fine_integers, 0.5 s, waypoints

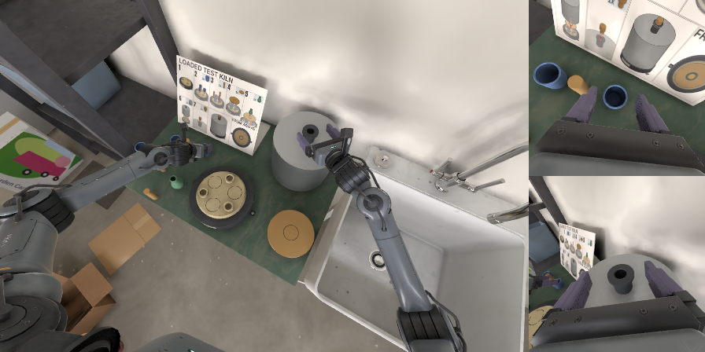R 656 5 286, 74 60 -32, 63 -78 0, 94. L 583 440 79, 63 12 -77, 20 -98 0, 68. Base. Head 20 66. Camera 216 20 860, 38 14 -91, 34 -94 0
65587,509,28583,-21491,-7562,-15388,9400,58331,44030,7895,-28802,-2837,-10379,6800,0,0,0,3474,11511

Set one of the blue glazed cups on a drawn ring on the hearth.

65550,531,28537,-21487,-7562,-15381,9400,59972,44435,4453,-28789,-2839,-10396,6800,-6,6,-5,3456,11511
